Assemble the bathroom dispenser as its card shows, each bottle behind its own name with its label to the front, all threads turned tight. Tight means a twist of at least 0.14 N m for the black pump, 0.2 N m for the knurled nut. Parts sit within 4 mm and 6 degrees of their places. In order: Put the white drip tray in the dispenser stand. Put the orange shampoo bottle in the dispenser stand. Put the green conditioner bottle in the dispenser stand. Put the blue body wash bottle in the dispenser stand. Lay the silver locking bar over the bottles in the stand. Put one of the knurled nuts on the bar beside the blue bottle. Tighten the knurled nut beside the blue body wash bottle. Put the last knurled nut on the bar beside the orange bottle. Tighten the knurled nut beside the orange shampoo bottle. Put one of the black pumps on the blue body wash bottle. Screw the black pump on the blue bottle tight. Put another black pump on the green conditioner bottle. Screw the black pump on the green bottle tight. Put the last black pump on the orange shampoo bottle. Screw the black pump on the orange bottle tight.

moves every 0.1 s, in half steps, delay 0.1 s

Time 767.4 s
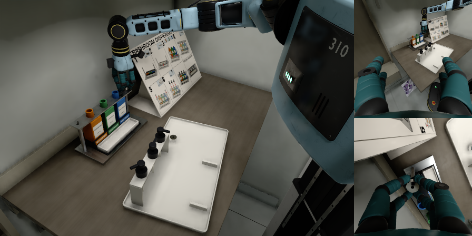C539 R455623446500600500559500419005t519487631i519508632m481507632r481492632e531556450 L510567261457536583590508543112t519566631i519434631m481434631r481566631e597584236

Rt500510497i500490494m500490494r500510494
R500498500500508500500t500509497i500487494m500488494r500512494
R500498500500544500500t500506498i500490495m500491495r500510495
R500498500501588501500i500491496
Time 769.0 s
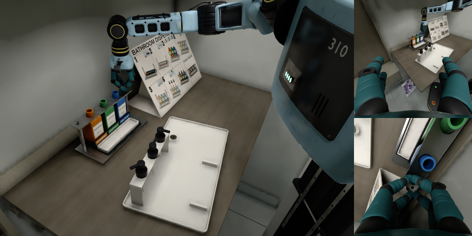C539 R455623447500600500400500509000t519494631i519502630m481504631r481497630e531559449 L510567261457536583590508543112t519566631i519434631m481434631r481566631e597584236

R503500497500642500500e501502499
R503500497500642500500
R501500496501642501500
R501500496501636501500m500486493
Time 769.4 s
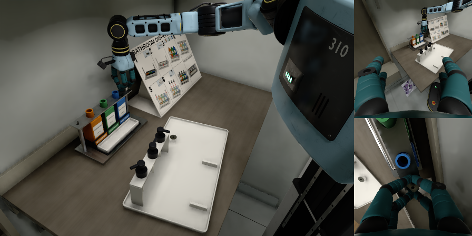C539 R455623447500600500438501578000t519494631i519502630m481505631r481498630e531560449 L510567261457536583590508543112t519566631i519434631m481434631r481566631e597584236

R501500496501598501500t500504498i500494497m500491496r500506497
R500500497500556500500t500497500i500504500m500501499r500496500
Rt500492501i500510501m500507500r500489501
Rt500491501i500512502m500508500r500488502
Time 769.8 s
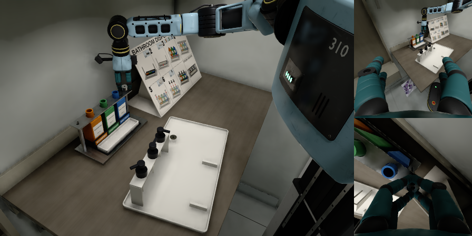C539 R455624447501600500485500599000t519494630i519504630m481506631r481497629e531561448 L510567261457536583590508543112t519566631i519434631m481434631r481566631e597584236

R501498499i500512501m500509500r500488501
Ri500506501m500507500r500492501
Ri500501500m500503500r500498500
Rm500499500r500501500
